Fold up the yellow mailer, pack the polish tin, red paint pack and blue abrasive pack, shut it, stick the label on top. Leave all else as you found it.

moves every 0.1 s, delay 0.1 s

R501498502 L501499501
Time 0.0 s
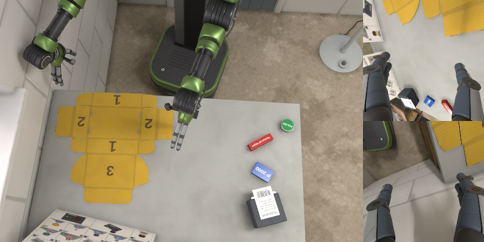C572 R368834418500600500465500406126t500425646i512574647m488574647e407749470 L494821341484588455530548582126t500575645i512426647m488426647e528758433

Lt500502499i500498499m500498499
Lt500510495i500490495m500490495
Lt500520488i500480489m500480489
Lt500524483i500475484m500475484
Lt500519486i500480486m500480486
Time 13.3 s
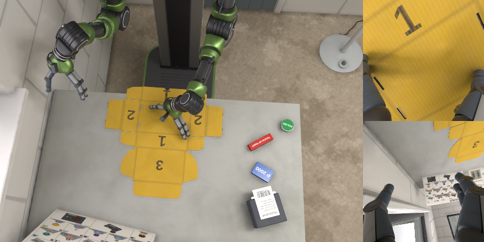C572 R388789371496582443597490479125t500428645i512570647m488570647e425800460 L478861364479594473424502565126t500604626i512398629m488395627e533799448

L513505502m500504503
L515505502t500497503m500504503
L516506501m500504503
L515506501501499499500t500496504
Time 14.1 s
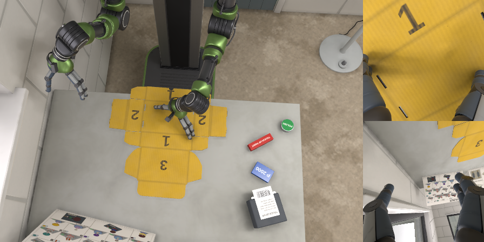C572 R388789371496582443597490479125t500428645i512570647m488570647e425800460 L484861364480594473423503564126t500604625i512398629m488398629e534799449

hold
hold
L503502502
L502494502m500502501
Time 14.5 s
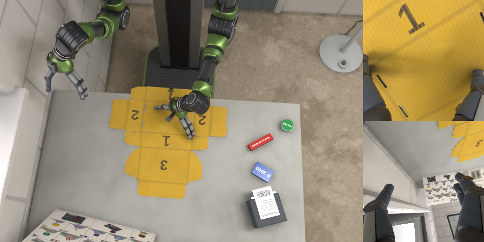C572 R388789371496582443597490479125t500428645i512570647m488570647e425800460 L484861364480594473424502565126t500601628i512398629m488398629e534799449

L501477502499500500500
L501462502499500500500t500500501
L500464502t500504497m500497498
Lt500505497
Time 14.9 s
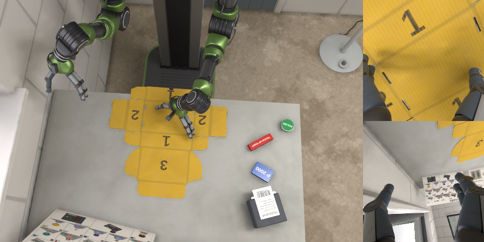C572 R388789371496582443597490479125t500428645i512570647m488570647e425800460 L484853364480594473424502564126t500599630i512398629m488402631e535800450

L500493502t500503497
Lt500502498
hold
hold
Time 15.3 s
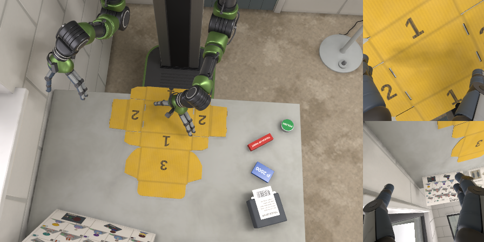C572 R388789371496582443597490479125t500428645i512570647m488570647e425800460 L484850364480594473424502564126t500603627i512398629m488398629e535800450

hold
Lt500499501i500501501m500501501
Lt500493506i500508506m500507506
Lt500483513i500518513m500517513
Lt500476516i500524515m500523515
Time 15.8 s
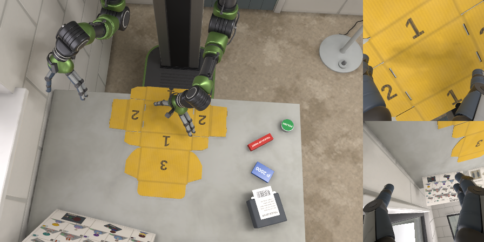C572 R388789371496582443597490479125t500428645i512570647m488570647e425800460 L484850364480594473424502564126t500599630i512402632m488401632e535800450

Lt500479513i500522513m500522513
Li500514507
hold
hold
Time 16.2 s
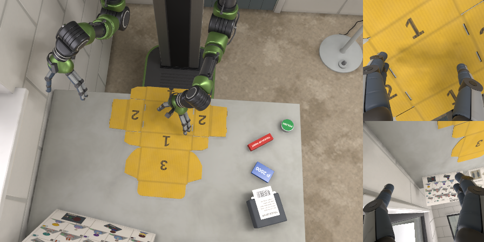C572 R388789371496582443597490479125t500428645i512570647m488570647e425800460 L484850364480594473424502564126t500577645i512425646m488424646e535800450

hold
R512507501492507490500 L501491504488508497500t500491500i500509500m500509500
R523514501485515481500 L502483506476516493500t500487500i500513500m500513500
R533519502480521473500 L503476509467522491500t500488500i500512500
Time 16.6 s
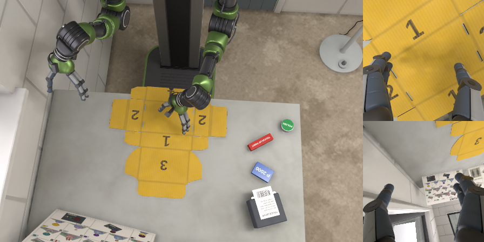C572 R391791370499578437594480473125t500428645i512570647m488570647e427801463 L484848364480591464429512569118t500568646i512433647m488433647e536800454

R535519503480523471500 L503473510465523490500t500489500i500512500m500510500
R536520502481523470500 L503473509465524489500t500488500i500512500m500511500
R536521500483524469500 L503474507466524488500t500488500i500512500m500511500
R536521499486525468500 L503475506468525486500t500489500i500512500m500511500
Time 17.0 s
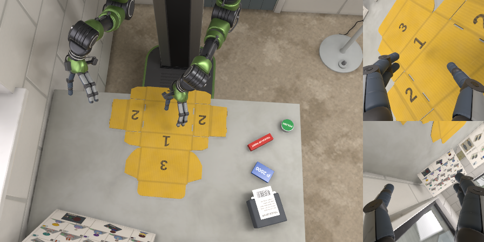C572 R403797371503561421571442459125t500428645i512570647m488570647e431802477 L485838367477573436454550573090t500554646i512448647m488446647e540802468

R536521499488525468500 L503475506469525485500t500489497i500512495m500511498
R536521499491526467500 L503474506470526482500t500489493i500512491m500511494
R537521500493526467500 L503474507470526481500t500488488i500513485m500512490
R537520500496527467500 L503474508471526479500t500488486i500508490m500513485
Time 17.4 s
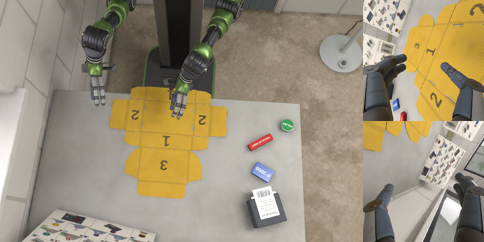C572 R416804369499550413529417452125t500428645i512570647m488570647e432802485 L486829368467552422487580559061t500540640i512464638m488460642e545802477

R537519500498527467500 L504475508472526479500t500492499i500504500m500506499
R536519499501528468500 L505478510474526477500t500499497i500501497m500501497
R536519499503528468500 L506482512476526475500t500498499i500502499m500501500
R536518498506528469500 L508487516478526473500t500487492i500510494m500510494
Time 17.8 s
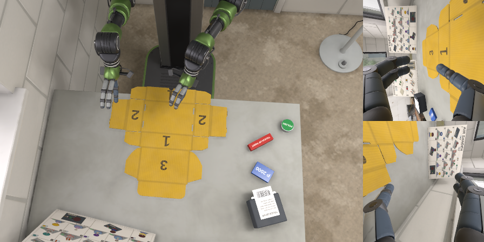C572 R428811369489552415480415451125t500428645i512570647m488570647e431802487 L487821371453538420525592529049t500534634i512468633m488467636e549800485

R536518499508528469500 L509491519480526472500t500499497i500499500m500501497
R535517498510529470500 L510495523482525471500t500493497i500505497m500505498
R534517498512529471500 L510497525483525470500t500506500i500496500m500497498
R533516498515529473500 L510498525483525468500i500498499
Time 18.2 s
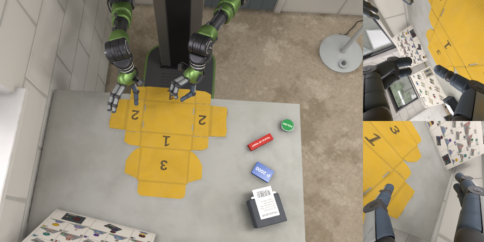C572 R440818368482565426437435458125t500428645i512570647m488570647e431802481 L490819378442538428559581496038t500527629i512472630m488472632e554798493

R532516498517529474500 L511499524484525468500
R532515498519528475500 L510499524485525467500
R531515497521528477500 L510499524486524467500
R529515497523528478500 L509499524487524466500
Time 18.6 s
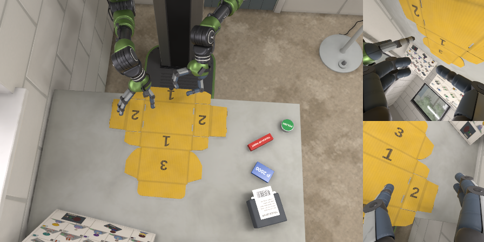C572 R451824367483584449410466474125t500428645i512570647m488570647e432802471 L494818386439549438578549462045t500532630i512469631m488469631e560795499

R528514497525528480500 L508500522487524466500
R527514497526528480500 L507502520488524466500
R526513497525526482500 L506505518488524466500
R518509498518518487500 L505509516489524466500
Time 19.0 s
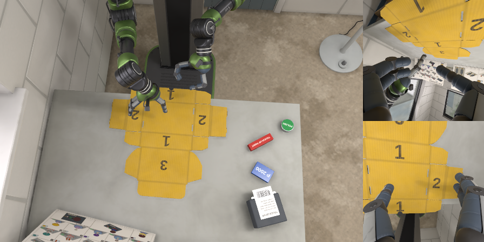C572 R461829367493598481400493500125t500428645i512570647m488570647e434800458 L496820393446565446576509435046t500532630i512469631m488469631e566793502

L504512514489524465500
R502501501503503498500 L503515512490524465500
L502517511490523464500
L501518509490523464500
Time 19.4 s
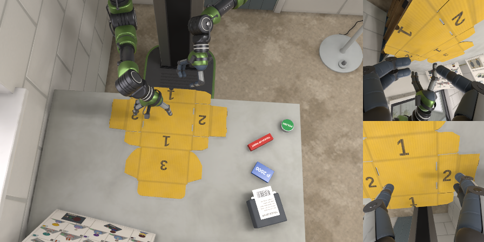C572 R464831367497599490400498508125t500428645i512570647m488570647e435799455 L498825397462578451550473418046t500532630i512469631m488469631e571792500

L500519508490523464500
L500520508491523465500
L500519508491521467500
L501513507494515476500
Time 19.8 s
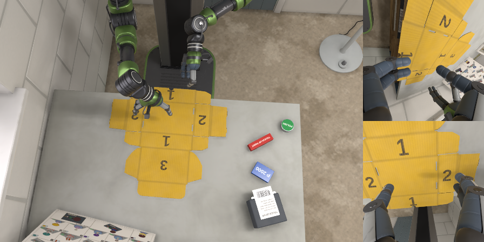C572 R464831366497599490400498508125t500428645i512570647m488570647e435799455 L499832400483584449510450414046t500532630i512469631m488469631e575792496

L500506504
hold
hold
hold
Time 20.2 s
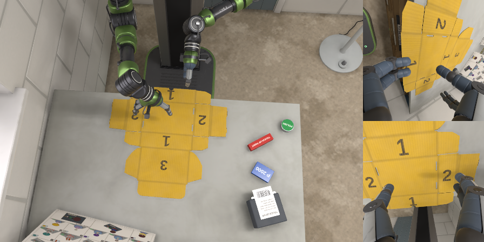C572 R464831367497599490400498508125t500428645i512570647m488570647e435799455 L499833400489585448499448415046t500532630i512469631m488469631e575792495

hold
hold
R499499501
L499499501
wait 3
R503518501 L500511501
R506536500502500499500 L501522501
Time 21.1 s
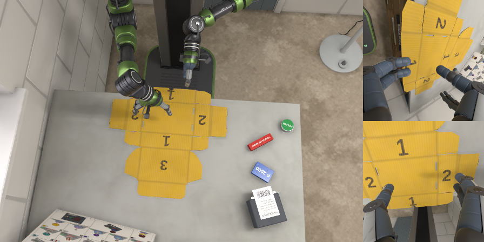C572 R464832366497599490400498508125t500428645i512570647m488570647e435799456 L499834400489585448499448415046t500532630i512469631m488469631e575792495

R507549501 L501531501
R507548500502500499500 L501533501
R505544500501500500500 L501534501
R503539501 L501532501
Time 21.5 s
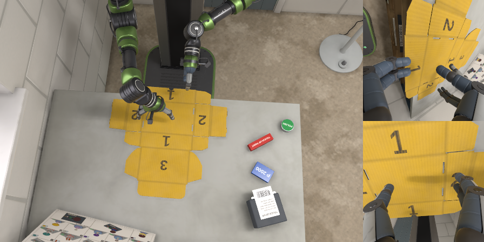C572 R466848366498600493400498507125t500428645i512570647m488570647e435799456 L499845400489585448499448415046t500532630i512469631m488469631e574792494

R501530501 L500522501
R500521501
R500515501
R500512501
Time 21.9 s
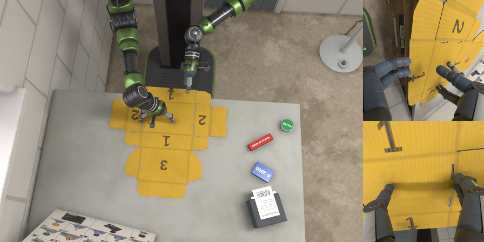C572 R466857366498600493400499507125t500428645i512570647m488571647e435799457 L499851400489585448499447415046t500532630i512469631m488469631e574793494

R499511502
hold
hold
hold
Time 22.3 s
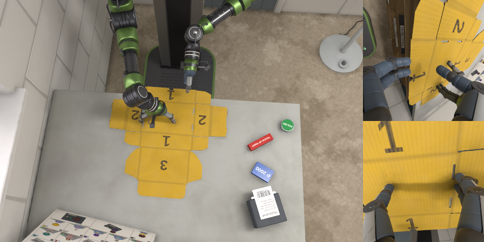C572 R467857366498600492400499507125t500428645i512570647m488572646e435799456 L500850401489585448499447415046t500532630i512469631m488469631e574793494

Rm500498501
hold
Rt500500501 L500500498
hold
Rm500497501
L499500498
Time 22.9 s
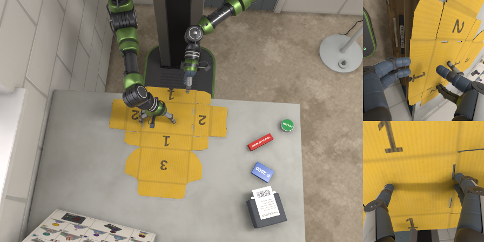C572 R466857366499600492400499507125t500428646i512570647m488571646e435799456 L500850400489585448499447415046t500532630i512469631m488469631e573793494

hold
hold
Rm500497502 L500514498
L501526497
L501534494
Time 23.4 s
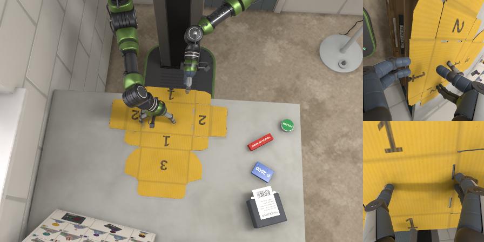C572 R466857366499600492400499507125t500428646i512570647m488571646e435799456 L499853400489585448499447415046t500532630i512469631m488469631e572794494

L499530491500501500500
Rt500500499 L498519487
L498508485
L499496488501500500500
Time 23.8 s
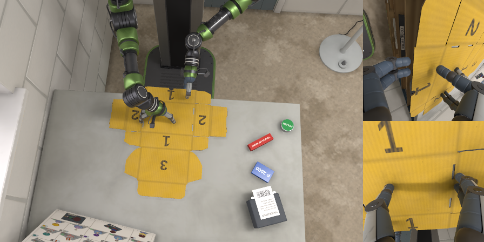C572 R467857366498600492400499507125t500428646i512570647m488571647e435799456 L499862397488585448498447415046t500532630i512469631m488469631e568795493

Rm500496502 L499488492502500500500
L499481494504500500500
L499476492506501499500
Rt500501501 L499472487508501499500
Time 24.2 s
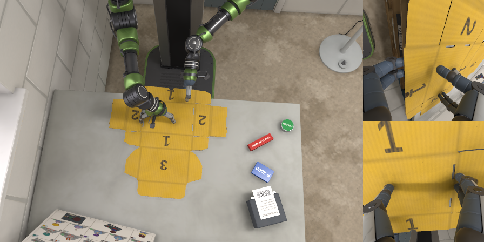C572 R467857366498600492400498507125t500428645i512570647m488571647e435799456 L499858394488586450498450414047t500532630i512469631m488467631e566796494

L498471481509501499500
Rm500495501 L497472473510501500500m500504498
L496476467510501500500i500503499m500506498
Rt500501501 L496483461509501499500
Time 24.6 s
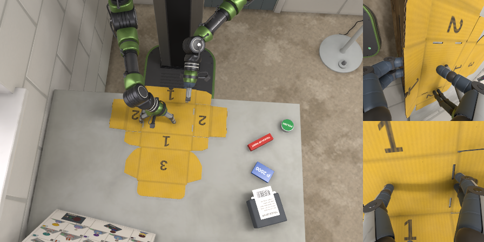C572 R467857366498600492400498508126t500428645i512570647m488571647e435799456 L499849388489591460497459409049t500532630i512466631m488465631e558798492

L496492459506501499500i500504499m500507498
R499511502 L496500460i500504499m500507498
L497506465i500505499
Rt500502501 L497510471m500506498
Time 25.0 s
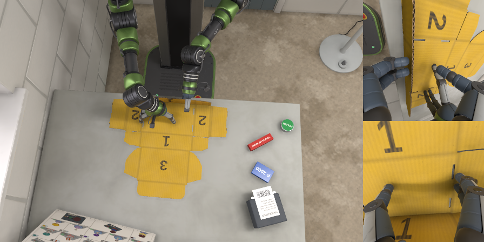C572 R466857366498600492400499508126t500428645i512570647m488571646e435799456 L498847376489594466495466406047t500532630i512467631m488468630e549801483

L498512477m500505499
Rm500495502 L498512484i500506499
Rt500502501 L499509489m500498501
L499508493i500507500m500497502
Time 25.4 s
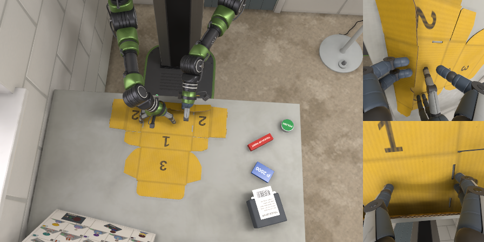C572 R466857366498600492400499508126t500428645i512570647m488571646e435799456 L497850369489594467496466406045t500532630i512467630m488473629e546801479

L499505495m500496502
Rt500503501 L500501500i500508501m500496503
Rm500494502 L500495506m500495503
L501491515i500509501
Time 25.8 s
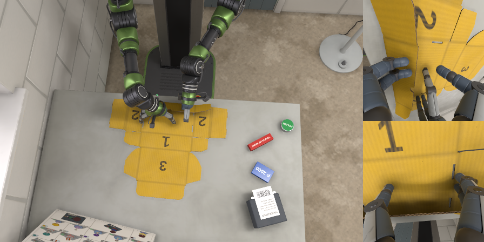C572 R467857366498600492400499509126t500428645i512570647m488571646e435799456 L497849370489594467496466406046t500532630i512467630m488471630e546801480

L501489523
Rm500494503 L502490529m500500499
L502491532m500501499
Rm500493503 L502488534498499500500i500501500
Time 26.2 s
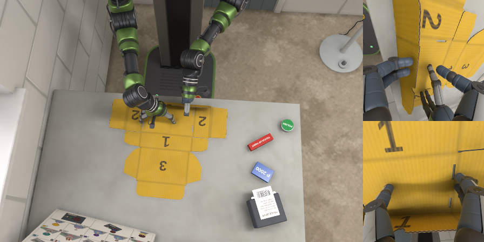C572 R467857366498600492400499509126t500428645i512570647m488571646e435799456 L498846377489593466496465406044t500532630i512474631m488468631e551800486

Rt500503501 L503485533497498501500i500499500
L506488523501494505500i500497500
L510494510506490509500i500495500
L513499500511486512500
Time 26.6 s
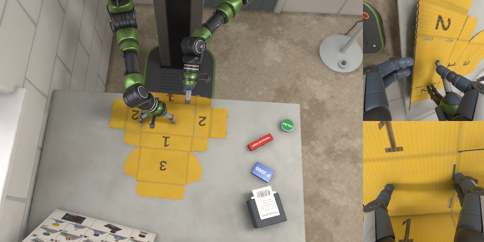C572 R467857366498600492400499509126t500428645i512570647m488571647e435799456 L499841387488593465500464407044t500532630i512473631m488468631e557798492

R498512503501499500500 L514501497512484512500
Rm500492502 L514501496513484512500
L513501497513484512500i500499500
L514501497513484513500
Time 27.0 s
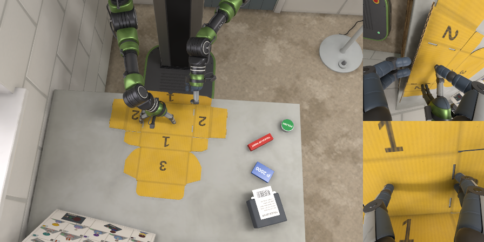C572 R467857366498600493400499509126t500428645i512570647m488571646e435799456 L504841387479595475522479405046t500532630i512470631m488468631e553799492

L514502497513484513500
Rt500504502 L514502497512484513500
L514502497512484512500
L514501497513484512500
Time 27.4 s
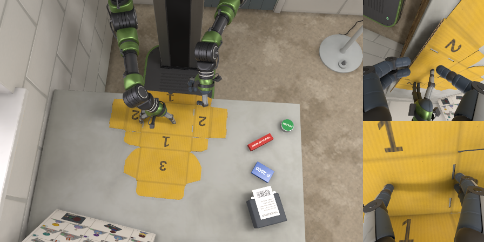C572 R467857366498600493400499509126t500428645i512570647m488571646e435799456 L509842386468593484542499409046t500532630i512469631m488468631e548799491

Rm500491503 L515501497513484512500
L515501497513484513500
Rt500505501 L515502498513484513500
L514502497513484512500
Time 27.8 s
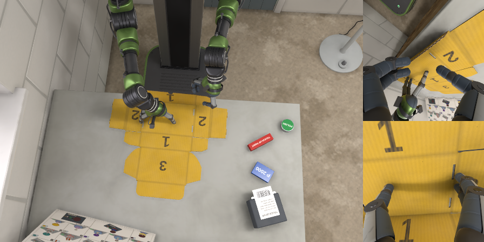C572 R466857366498600493400499509126t500428646i512570647m488571646e435799456 L514842386456590491557520420046t500532630i512469631m488468631e544800488

L514502497513484512500
L514502497512484512500
Rt500505502 L514502498512484513500
Rm500490504 L514501498512484512500
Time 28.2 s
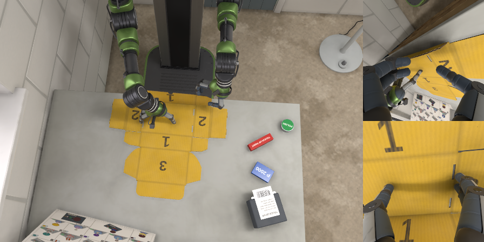C572 R467857366498600493400499509126t500428645i512570647m488571646e435799456 L518843385445583494566540436046t500532630i512469631m488468631e542801484

L514502498513484512500
L514502498513484512500
L514502498513484513500
Rt500505502m500489503 L514502499513485513500
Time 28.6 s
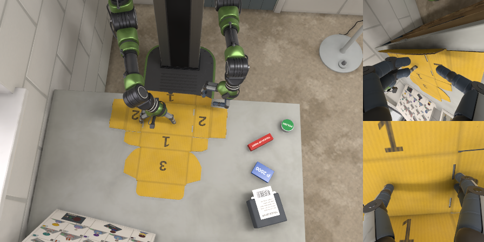C572 R467857366498600493400499509126t500428645i512570647m488571647e435799456 L523843385434575495569558457046t500532630i512469631m488468631e540801480

L513504501512485512500
Rt500505503 L509509511509488509500
L503514522507492506500
L492516528
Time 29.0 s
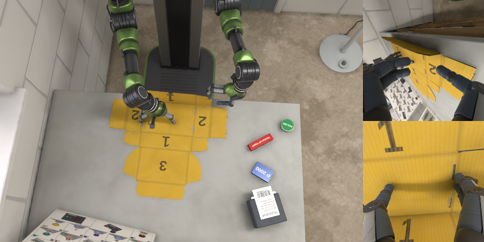C572 R467857366498600493400499509126t500428646i512570647m488571646e435799456 L527845386425566492566572477046t500532630i512469631m488468631e539801480

Rm500489503 L480515526
Rt500506502 L467510518
Rt500503501i500499500m500492502 L461505508
Rt500507502i500495501m500493502 L470497491
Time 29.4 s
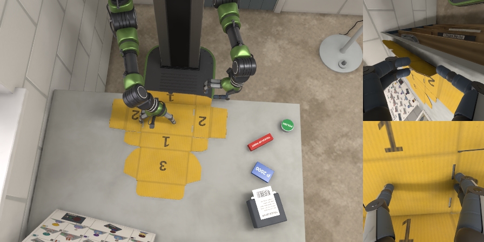C572 R466857366498600493400499508126t500428646i512570647m488571646e435799456 L520849394424565492565573479046t500532630i512469631m488468631e539800488

Rt500511503i500491502m500490503 L484492476
Rt500512503 L489488464500503499500
Rt500510503i500495502m500492503 L484487462501507497500
Rt500507502i500497501m500493502 L472488467502511495500
